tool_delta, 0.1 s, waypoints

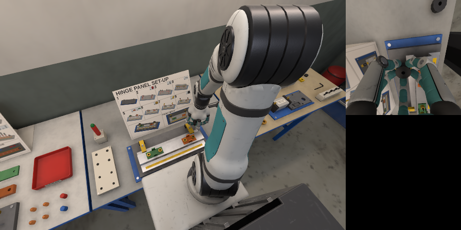R 129 702 437, 1 100 0, -61 0 -79, 30, tips 0 -21 146, 20 -6 146, 13 19 146, -15 20 146, -22 -7 146. Base. Head -23 55. Camera 818, 0 82 57, 100 0 0

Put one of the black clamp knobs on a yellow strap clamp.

R485528497499500469486t500515493i479507488m487482488r514483489l520506489 B500500500 E501499
